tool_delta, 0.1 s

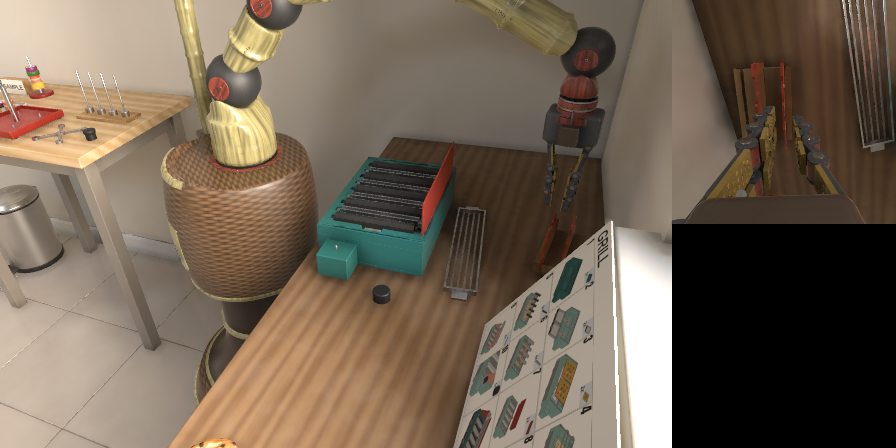R 408 523 846, 1 100 0, -86 1 51, 19. Base. Camera 1458, -3 55 83, 100 6 0

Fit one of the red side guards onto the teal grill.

R500500506 B500500500
